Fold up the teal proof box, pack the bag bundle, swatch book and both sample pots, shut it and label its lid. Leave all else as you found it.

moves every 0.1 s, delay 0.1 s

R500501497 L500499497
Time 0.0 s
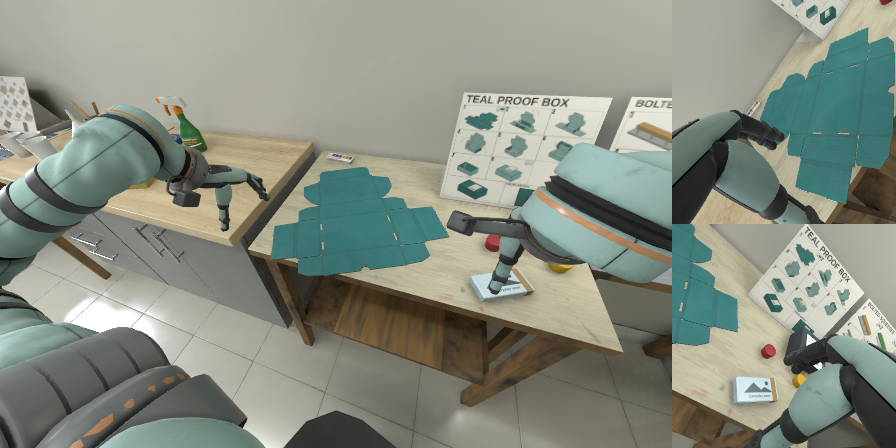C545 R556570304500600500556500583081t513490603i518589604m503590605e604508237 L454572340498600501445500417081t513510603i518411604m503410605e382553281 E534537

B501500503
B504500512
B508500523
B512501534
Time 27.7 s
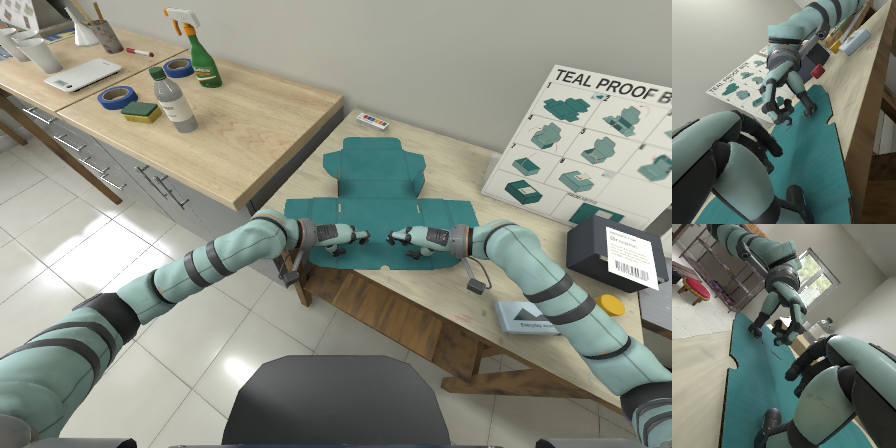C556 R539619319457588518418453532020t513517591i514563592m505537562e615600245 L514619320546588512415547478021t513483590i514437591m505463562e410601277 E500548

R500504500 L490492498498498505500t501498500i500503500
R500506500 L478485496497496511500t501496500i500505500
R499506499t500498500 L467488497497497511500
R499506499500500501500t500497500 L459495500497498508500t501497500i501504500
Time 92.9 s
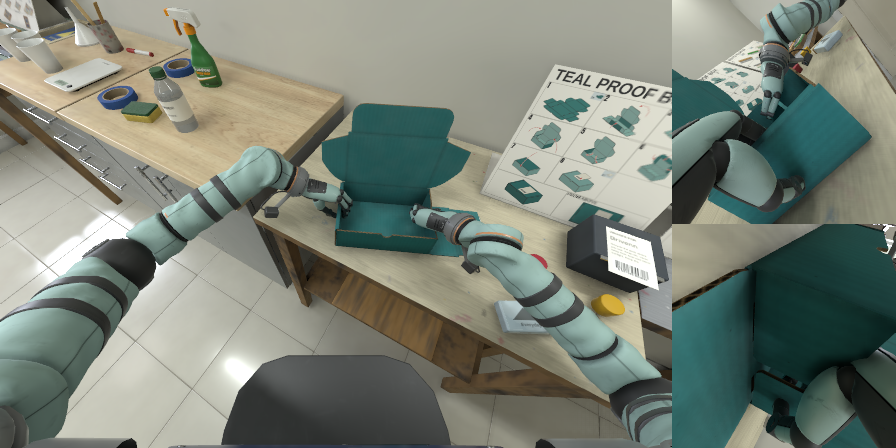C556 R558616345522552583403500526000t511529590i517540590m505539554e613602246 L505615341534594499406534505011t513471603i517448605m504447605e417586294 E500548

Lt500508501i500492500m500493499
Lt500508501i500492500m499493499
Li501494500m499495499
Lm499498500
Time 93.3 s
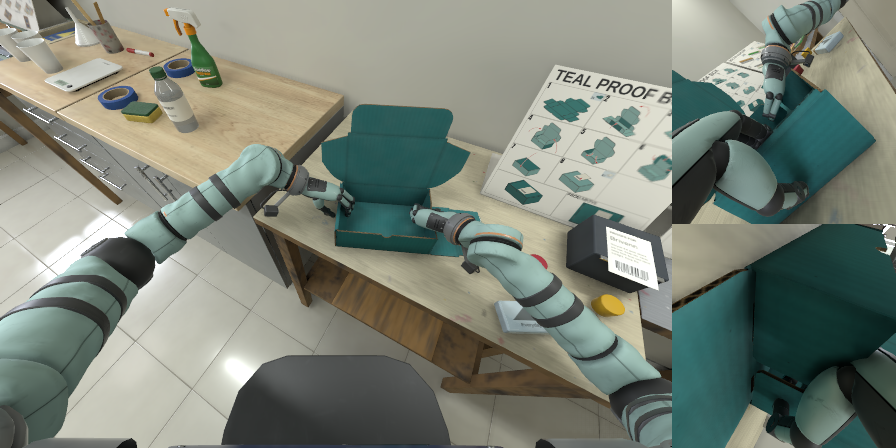C556 R558616345522552583403500526000t511529590i517540590m505539554e613602246 L505614341534594498406534505025t512477604i517440605m504439605e417586295 E500548

Lt500502501
Li500502500m500502500
L499500500i500503500m500503500
Lm500504500
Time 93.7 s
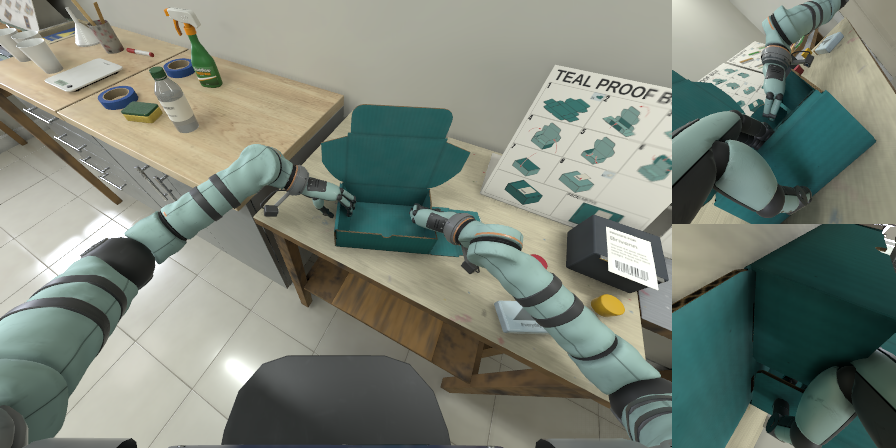C556 R558616345522552583403500526000t511529590i517540590m505539554e613602246 L505614341534594498406534505032t512481605i518437605m503436605e417586294 E500548

Li500503500m500504500
Li500503500m500504500
Li500503500m500504499
Lm500504499
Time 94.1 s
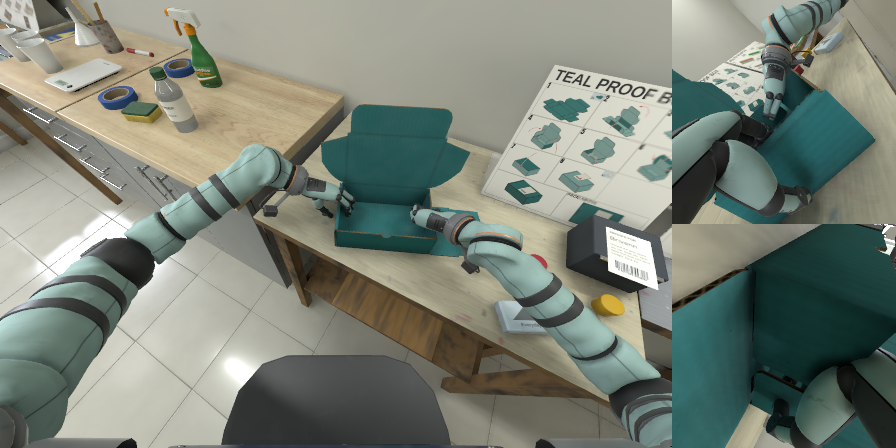C556 R558616345522552583403500526000t511529590i517540590m505539554e613602246 L505614341534594498406534505030t512481605i518439605m503439606e417586294 E500548

Lm500504499
Li500502500
hold
hold
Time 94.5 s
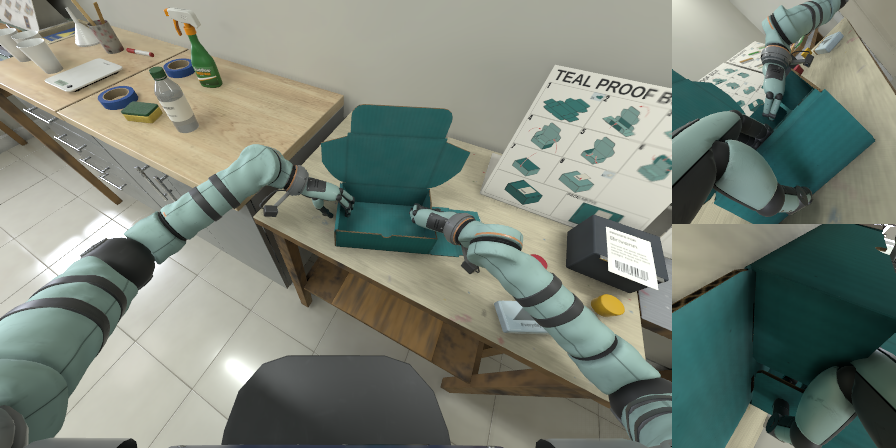C556 R558616345522552583403500526000t511529590i517540590m505539554e613602246 L505614341534594498406534505028t512481605i518440605m503440605e417586294 E500548

Li499501500
L500500500t500494500i500501500m500501500
L499501500500500499500m501500500
Lt500494500
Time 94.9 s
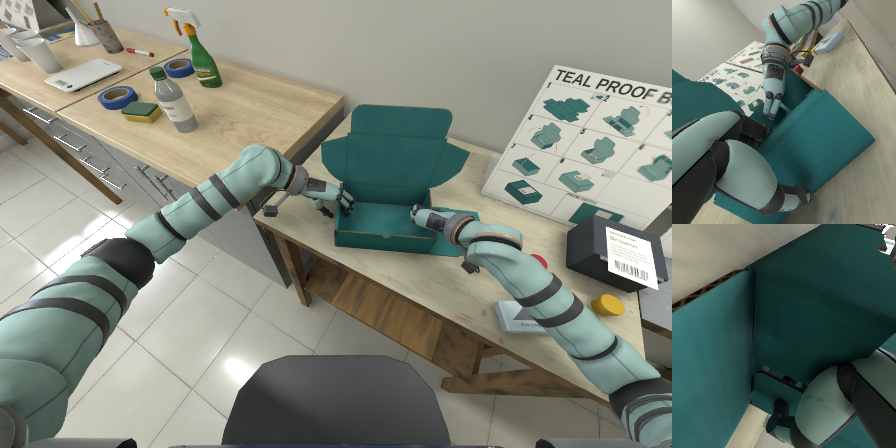C556 R558616345522552583403500526000t511529590i517540590m505539554e613602246 L505615341535594498406535505025t512477605i518440606m503440605e417587294 E500548

L500501500500500498500t501498499i500503499m500502499
Lt501492497i500508498m500504499
L500501499500500499500t502485494i499513497m500507498
L500502499500500499500t502480492i499516496m500508498
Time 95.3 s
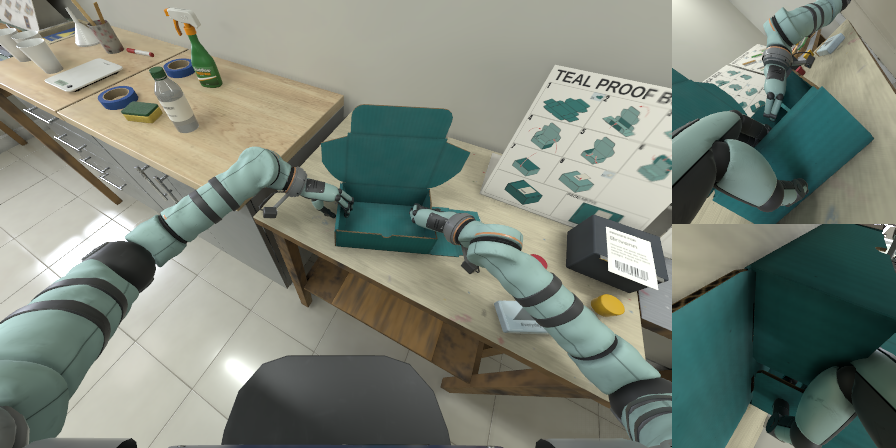C556 R558616345522552583403500526000t511529590i517540590m505539554e613602246 L505615341537593499407537505013t513469602i518444605m504442605e417588293 E500548

L500504500i499513496
L500506500t501487495i500511496m500505499
L500509500
L501510500
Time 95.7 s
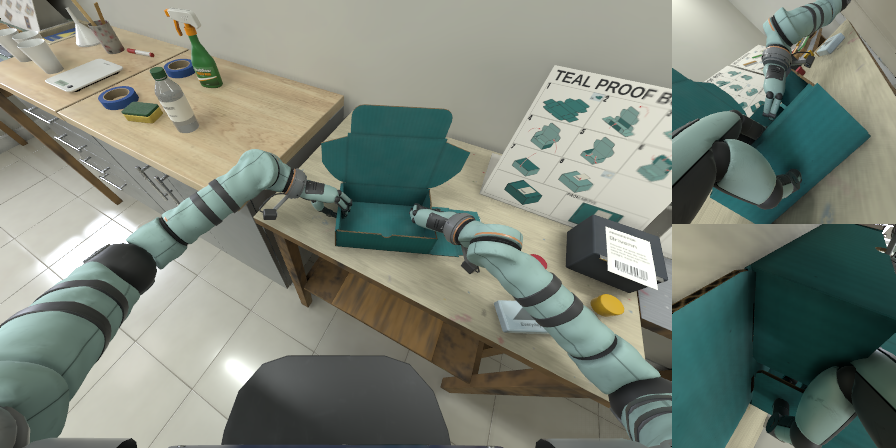C556 R558616345522552583403500526000t511529590i516540590m505539554e613602247 L505616341537593499407537505005t513464601i518448604m504446604e418589293 E500548

hold
hold
L501509500
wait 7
L501505500500501501500t501494497i499506498m500502499
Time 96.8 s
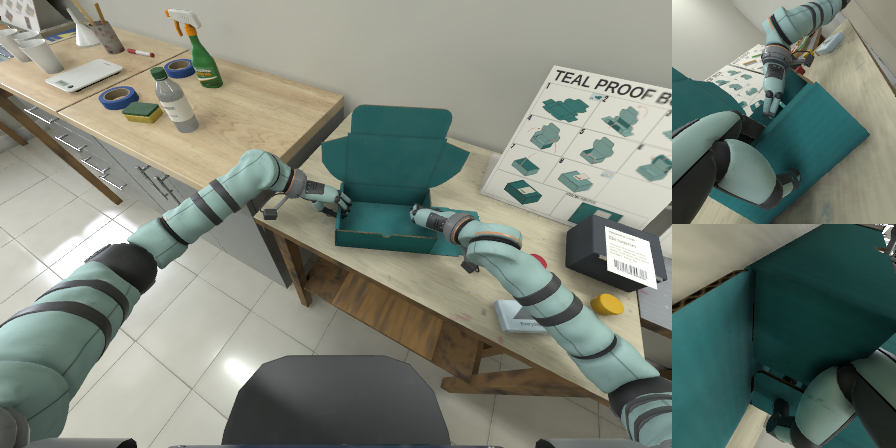C556 R558616346522552583403500526000t511529590i516540590m505539554e613602247 L505616342537593499407537505005t513464601i518448604m504446604e418589294 E500548

L501502500500501502500t500499500i500501500m500501500
R502508501502500500500 L501499500500500502500t500501500i501500500m500500499
R502507501501500500500 L502496500t500500501i500501500m500501500
R502507501500500500500 L502496500500500501500t500499500m500501500
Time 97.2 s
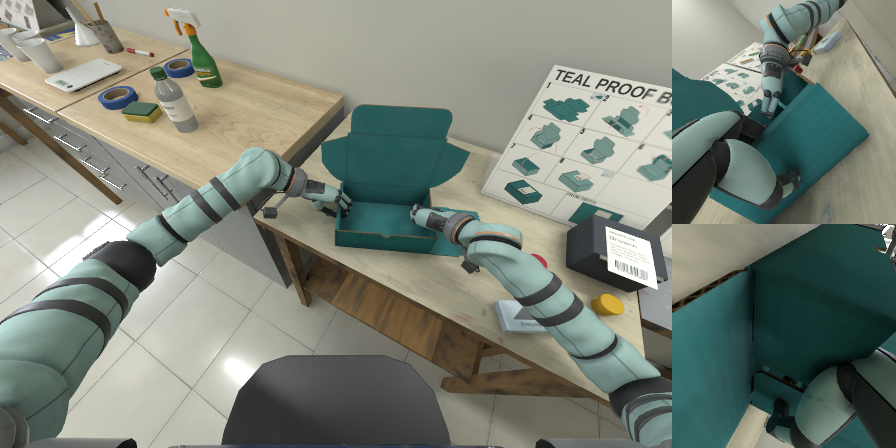C556 R558616345522553582403500525000t511529590i517540590m505539554e614601247 L504616341534594498406534505007t513465601i518446604m504445604e418587294 E500548

R502506501499500500500 Lm500501500
hold
Lt500497498
L500499500t500496498i500502499
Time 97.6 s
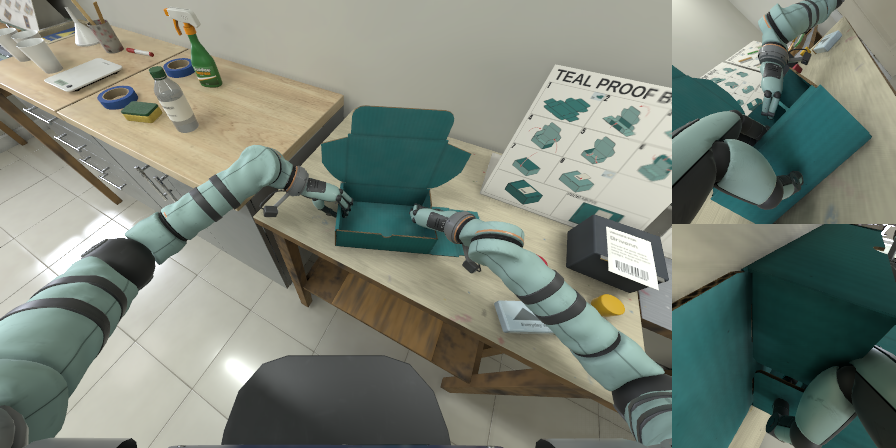C556 R558616345521554581403501525000t511529590i517540590m505539554e614601247 L505615341534594498406534505008t514467602i518446604m504445605e417587294 E500548

Lm500502499
hold
Lt500496498i500503499
hold
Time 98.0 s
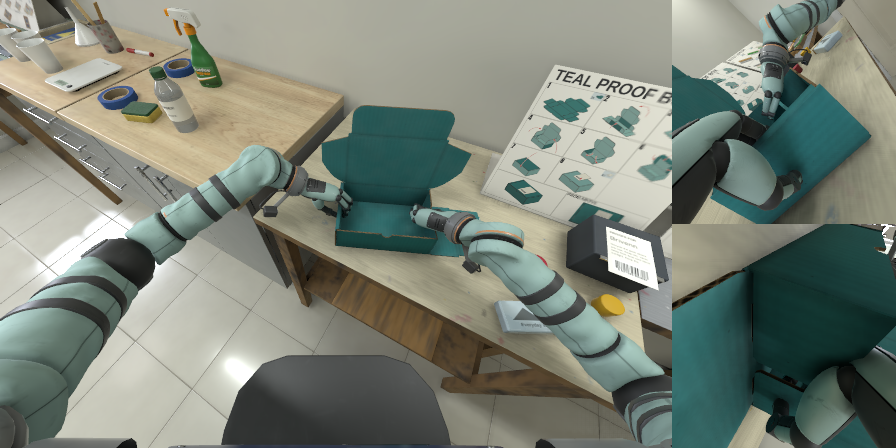C556 R558616345521554581403500525000t511529590i517540590m505539554e614601247 L505615341534594498406534505007t514466601i518446604m504446604e417587294 E500548

Li500501499m500500499
Lt499497499
R502506502499501500500 L501500500
R502505502498501500500 L501501500i500501500
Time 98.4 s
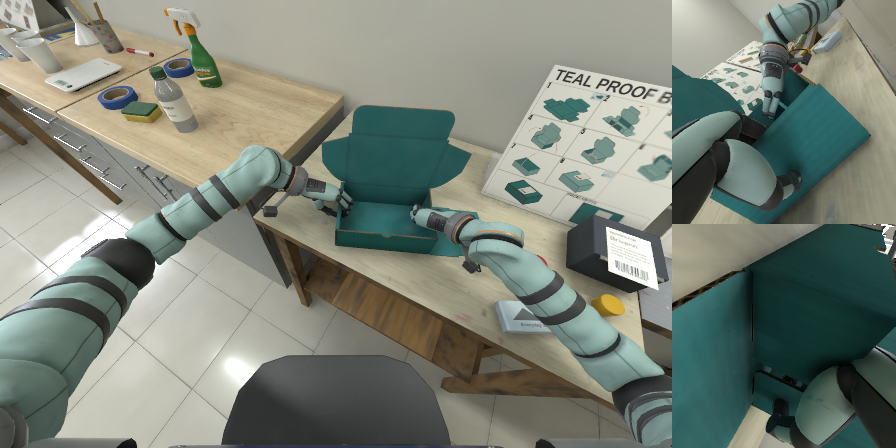C556 R558616345521554581403500525000t511529590i517540590m505539554e614601247 L505615341534594498406534505007t513466601i518446603m504445604e418587294 E500548

L501501500
R501505502499500500500
Lt500497499
R502505502
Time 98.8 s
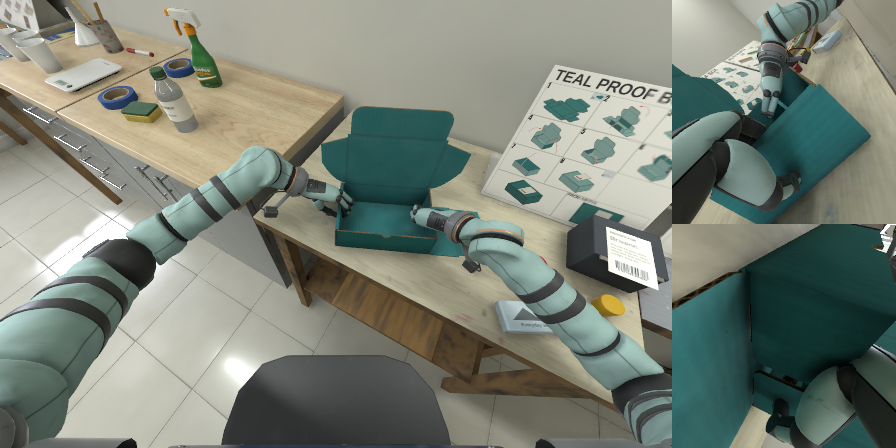C556 R558616345522556580403501526000t511529590i517540590m505539554e614601248 L505616341534594498406534505008t513466601i518446604m504445604e418587294 E500548

hold
hold
R502505502498500499500 Lm500500501
R502504502497500500500
Li500501500
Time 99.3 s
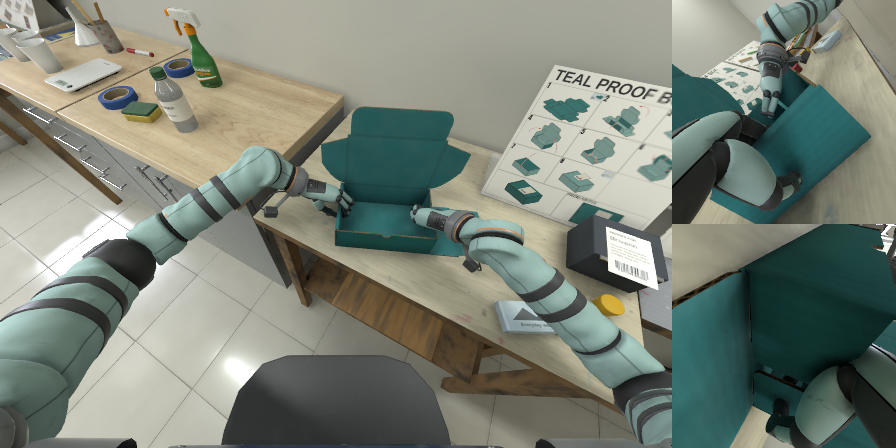C556 R558616345521557579403501525000t511529590i517540590m505539554e615600248 L505616341534594498406534505009t513466601i518446604m504444604e418587294 E500548

R502504503497501500500
Lt500496498
Lm500501499
R501504501 Lt501496498i500502500
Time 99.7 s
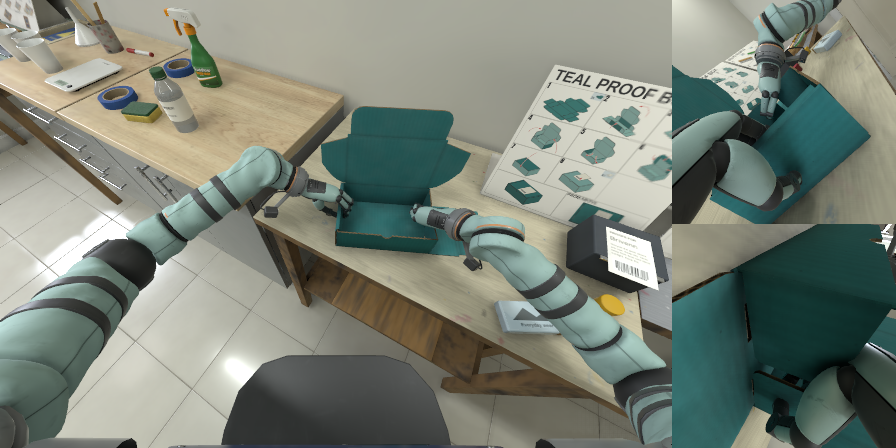C556 R558616345522558578403501526000t511529590i517540590m505539554e615599249 L505616341534594498406534505009t513466601i518445604m504444604e418587294 E500548

hold
Lt500505503i500499501m500499501
Lt500499501i499503499m500502500
L500500499500500499500t501491498i499508498m500505499
L499502499500500498500t502486495i499511497m500506498
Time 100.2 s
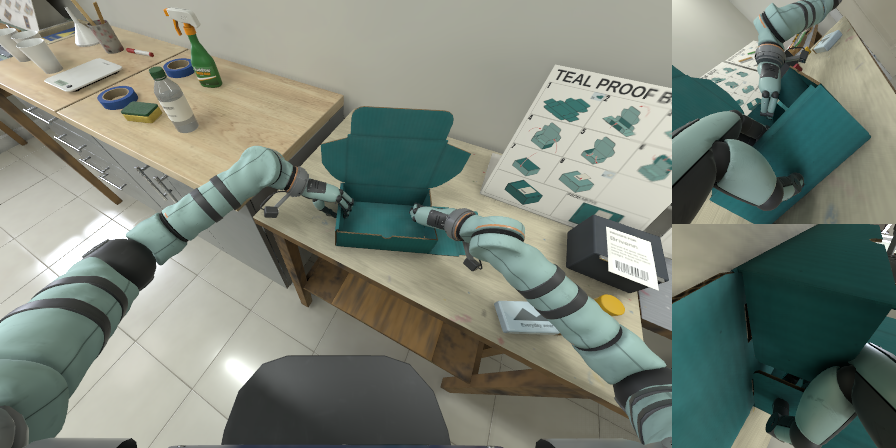C556 R558617345522558578403501526000t511529590i517540590m505539554e615600249 L505616341534594498406534505009t513467602i517446604m504445605e417587294 E500548

L499504500500500497500t502486494i500510497m500506498
L500505500t502487494i500509497
L500507499
L500509499499500499500
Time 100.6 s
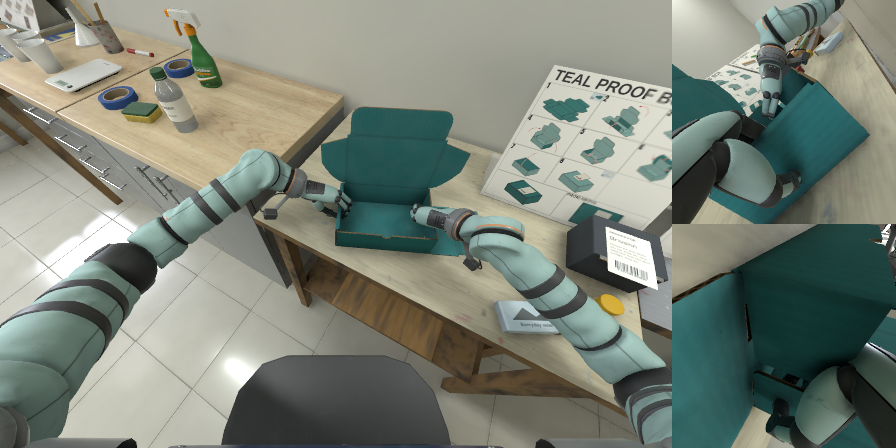C556 R558617345522558578403501526000t511529590i517540590m505539554e615600250 L505616341537593499407537505005t513465601i518448604m504447604e418588293 E500548

L500510499t501488495
L500512499
L500513500500500500500
L500513500
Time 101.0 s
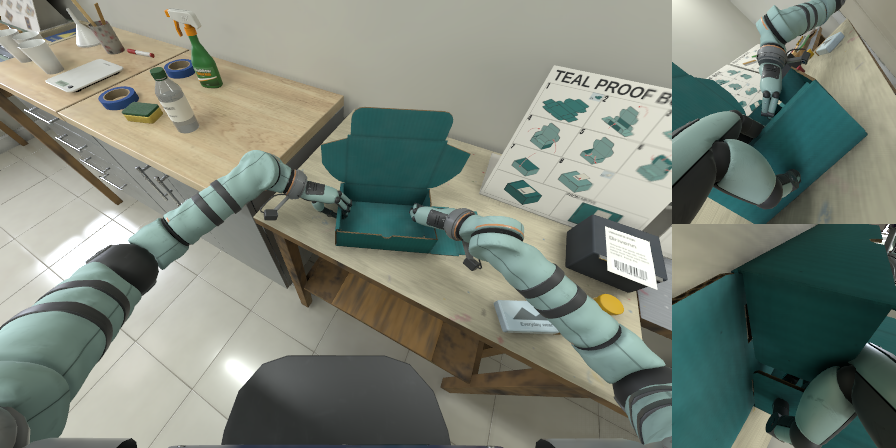C556 R558617346522558578403502526000t511529590i516540590m505539554e615600250 L505617342537593498407537504005t513464601i518447604m504447604e418589294 E500548

hold
hold
R501503501t503509496i502493496 L501506499t501495498i500505499m500503499
R500502501t500501500i500499500 L501500499t500501500i500501500m500501500
Rt500499500i500501500 L501498500500500500500i500499500m500499500
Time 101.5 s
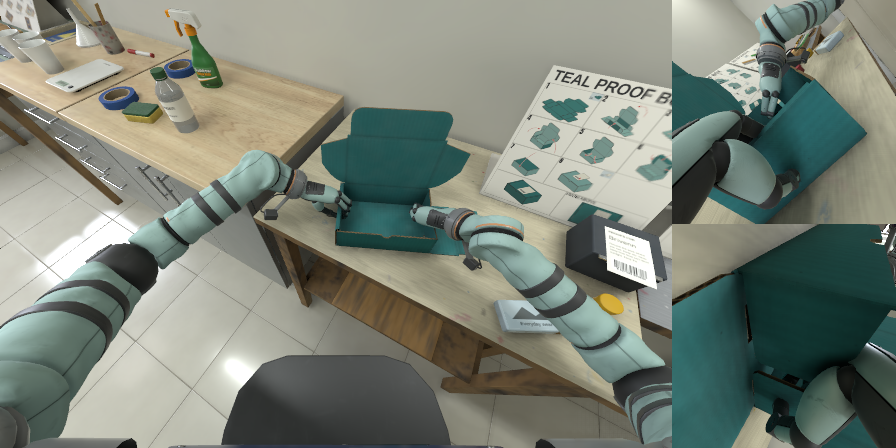C556 R558617345522559578403502526000t511528590i516540590m505539554e615600250 L505617341536593498407536504005t513464601i518447604m503446604e418588294 E500548

R500501500t500499500i500502501 L501497499t500501500i500498500m500498500
R500499499500500500500t501498500i500503501 L500496499500500501500t500501500i500497500m500497500
R500497497t500498500i499503501 L500494499500500502500t500502500i500497500m500497500
R498488491t501492499i498512500m500499503 L501485498501500505500i500498500e498483510
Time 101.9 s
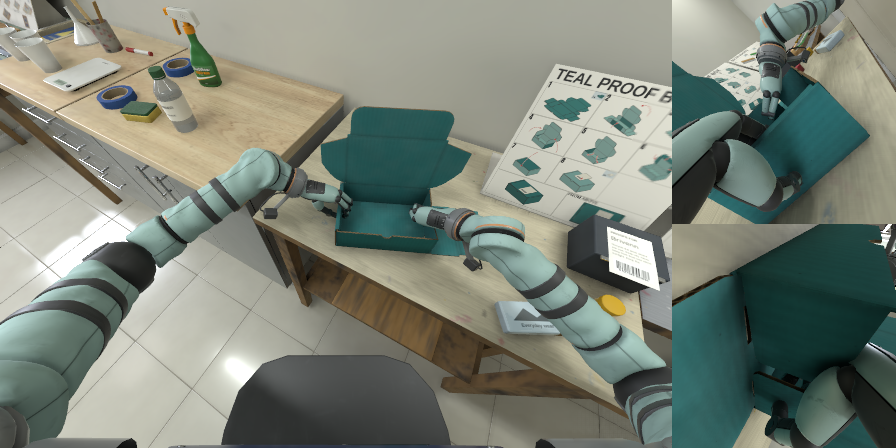C556 R558616344522559578403502526002t511526591i516542591m505539554e615599248 L505616341534594498406535504010t513467601i518444604m503444604e417587293 E500548

R496477486t502490500i498514500m500500504 L501474498501501508500i500501500m500499500e498474515
R496469484t502492501m500499506 L501465498500501511500i500502500
R497465486499500500500t502499500m500500503 L503460499500500512500t500506504i500498502m500501501
R501464490496500502500t501503499m500499503e511483513 L509464498500498510500t500504504i500501502m500504501
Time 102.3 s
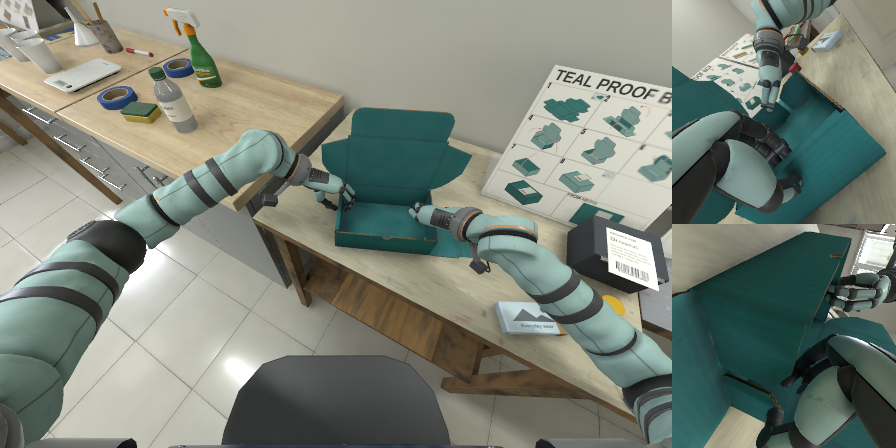C556 R556606339522559578403502526018t513517591i514556591m505538559e618596249 L505604341521598499402521505013t513468601i518444604m503442605e417573301 E500548

R507465493492501504500t501505499m500499503e515476515 L517474497500496508500i500502501
R512476494488501506500e517472511 L527494497500493510500t500497501i500506500m500505500
R515488496485501508500e517473505 L534511496500492511500t500494500i500507500m500506500
R517495497484501509500e514475503 L529520496500494508500t500494500i500506500m500506500
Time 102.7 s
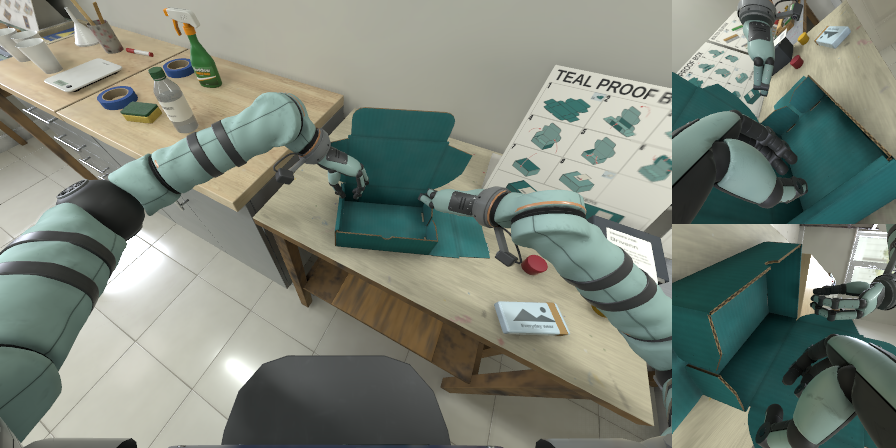C556 R560595335518571569404498527013t514521590i514557591m505537562e625585253 L514598340506600500400506497012t513471605i518447606m503447605e427565308 E500548

R517497497484501508500e512477501 L520524497500497504500t500494500i500506500m500506500
R516499497484501508500 L512526497501499502500t500495500i500507500m500506500
R517501498484501509500 L507526497i500506500m500506500
R520505499484502510500 L506526498t500496499i500503499m500502499
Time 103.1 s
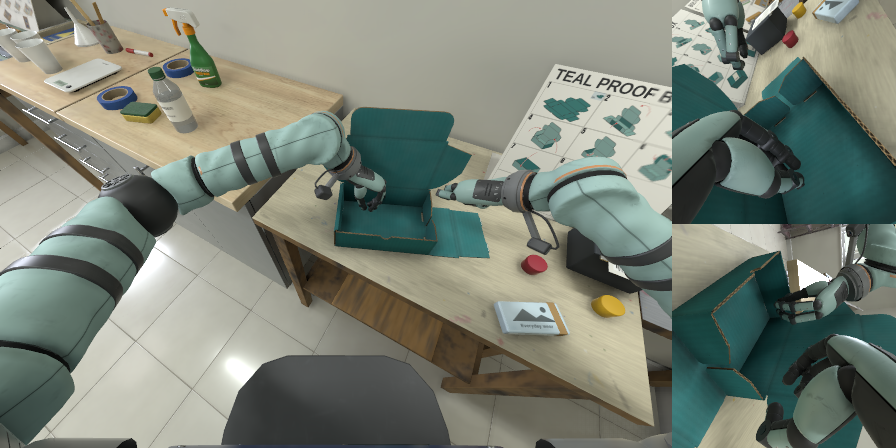C556 R567595334508587549405492529013t514521590i514557591m505537562e630575252 L522609339499600500400499493000t513465605i518454606m503454606e433569307 E500548

R523508500485502510500 L506524499t501491497i499507497m500503498
R525513500486501510500 L504514499t501486495i499509496m500504498
R526517500486501510500 Lt501490496i499507497m500503499
R527520501486501511500 L499499498t501496499i500503499m500501500
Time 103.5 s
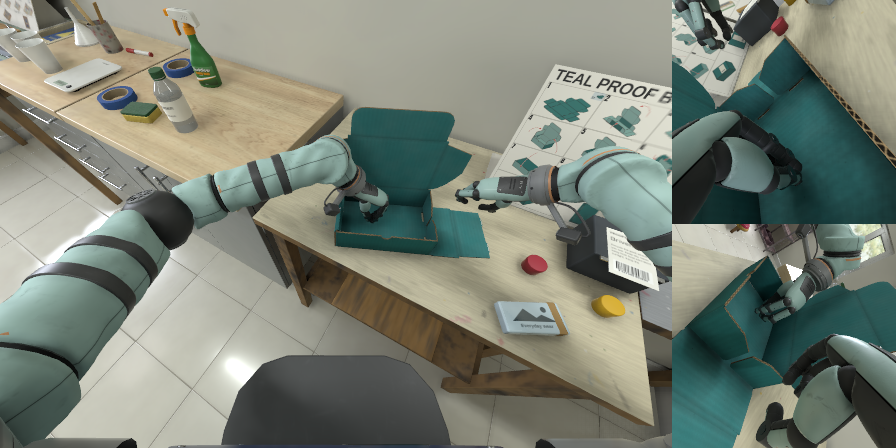C556 R576599333496595531407485533013t514521590i514557591m505537562e631573250 L524617339499600500400499493000t512462604i518456605m503457605e436573306 E500548

R526522501487501510500 Lt501497499
R522525501489501508500
R518528501493501505500
R513529500497501502500
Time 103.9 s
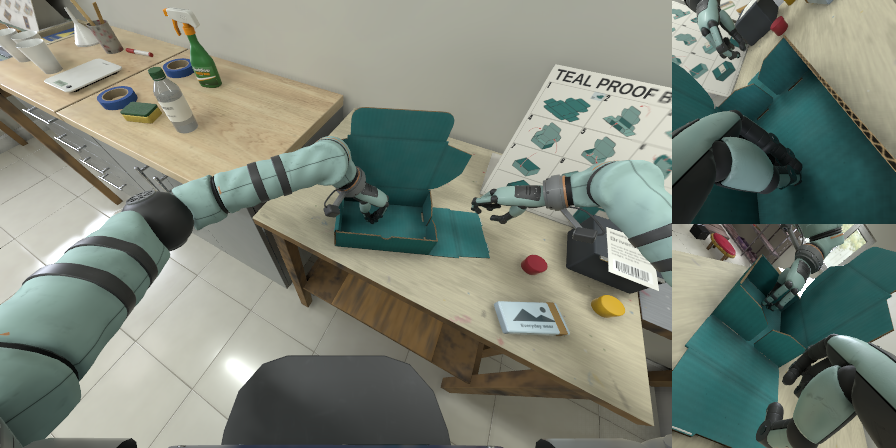C556 R588611334480597511411477539013t514521590i514557591m505537562e629578251 L524617338499600500400500493000t512462604i518455606m503457605e436573306 E500548

R508526499 Lt501497499
R503515499
R500504499
R499499499500500499500
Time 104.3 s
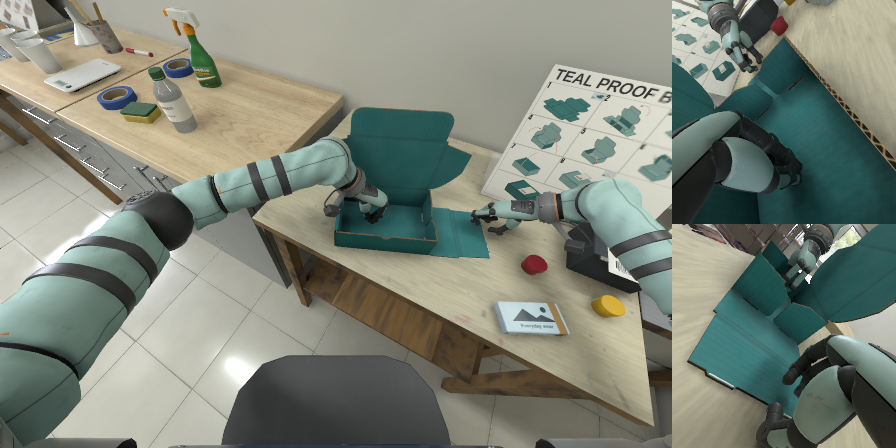C556 R591621334479597509411477539013t514521590i514557591m505537562e627582250 L524617338499600500400499493000t512463605i518456606m503457605e435573306 E500548

hold
hold
hold
R500497500 L499498499
L498497498t501497498
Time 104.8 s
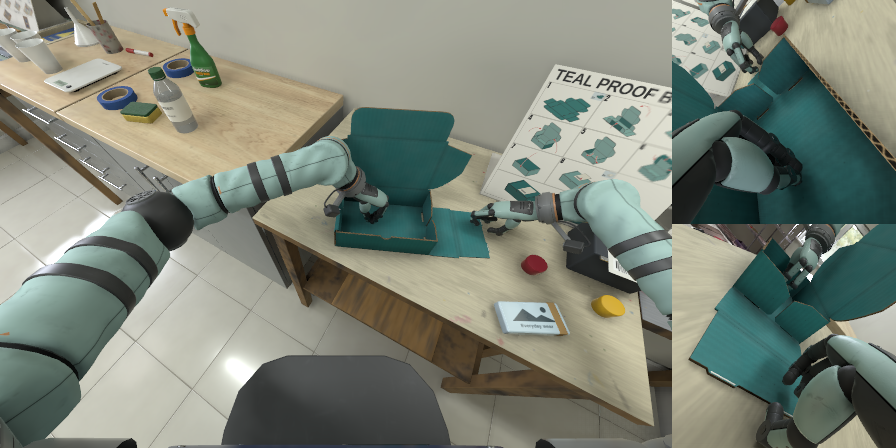C556 R591621334479597509411478539013t514521590i514557591m505537562e627581251 L524617338499600500400499493000t512463605i518456606m503457605e436573306 E500548

R499497499
hold
hold
hold
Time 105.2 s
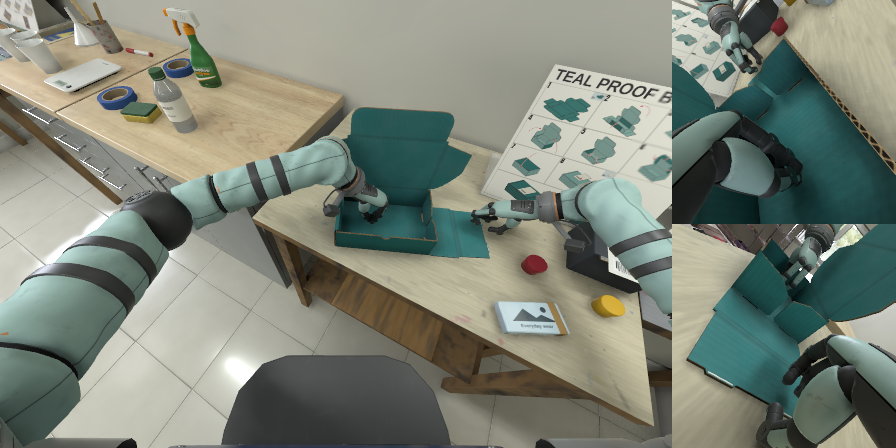C556 R591620334479597509411478539013t514521590i514557591m505537562e627581251 L524617338499600500400500493000t512463604i518456606m503457605e435573306 E500548

R498503497500501499500 L500505499
R497506495500502499500 L500510499
R495505496 L499512498500501500500
R493502498 L499511498
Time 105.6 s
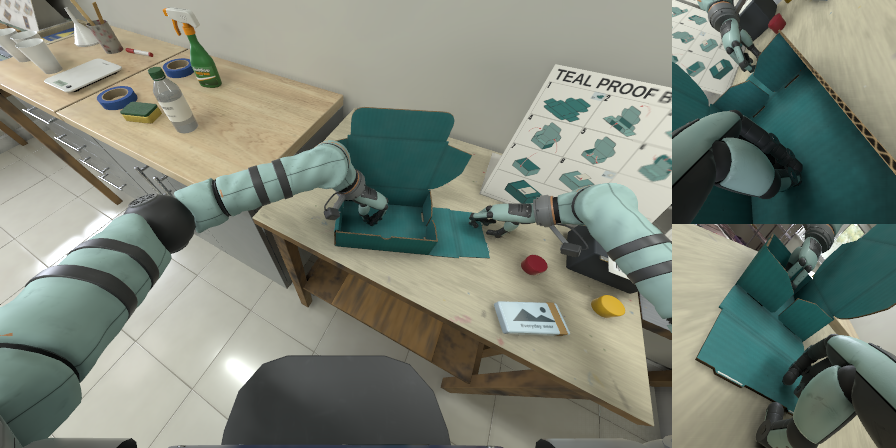C556 R590623333480598510411478541013t514521590i514557591m505537562e627582250 L524619338500600500400500494000t512464604i518457605m503457605e436575306 E500548

R492501500t500501500 L498512498t501492498i500504499
R491500501 Lt502484494i499509496m501504498
R493498502t501502500 Lt504478491i499513494m501506497
R494495502 Lt504478490
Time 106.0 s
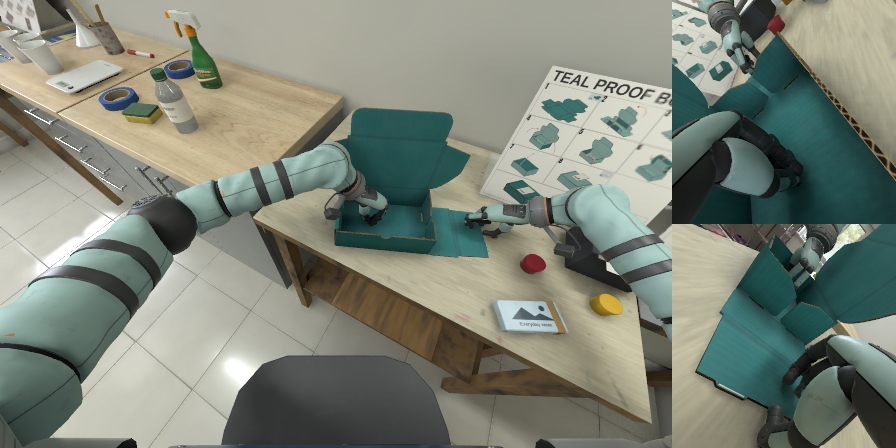C556 R589623334481598509411479541014t512520591i514557591m505537562e627583251 L524620339500600501400500494000t511463604i518458605m504458605e436575307 E500548

R494493502
R494491502t503505498
R493489502
R492488502t504507496
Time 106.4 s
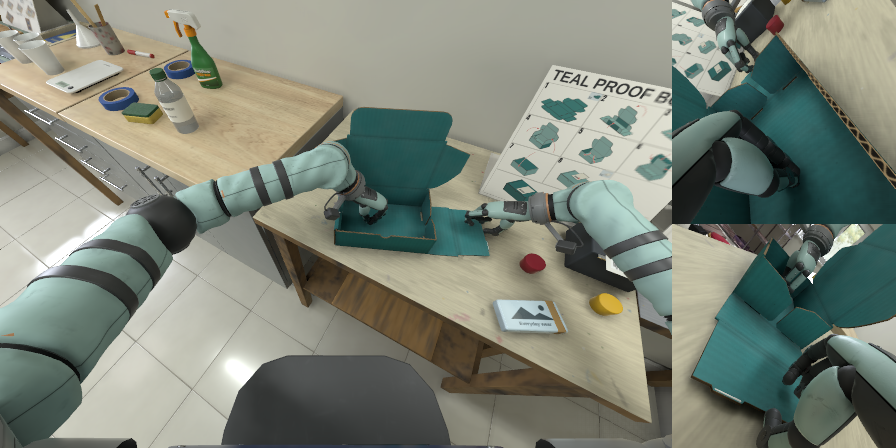C556 R588619334481598509411479541017t512517593i514557591m505537562e627581252 L524620339499600501400499494000t509463604i514459604m504457605e436575307 E500548

R490488502t504509495
R490489502t504510495
R496491501500500503500
R503495500501500505500t505511495
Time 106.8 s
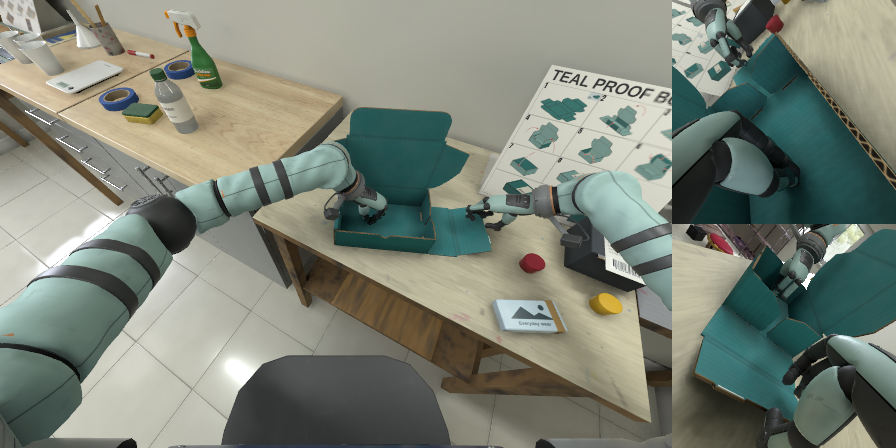C556 R586615334480597510411478541014t513520590i514557591m505537562e628579252 L524620339499600501400500494000t510463604i515458604m504457605e436575307 E500548

R508505500
R509515499
R506518500t502504499
R502517501t501502500
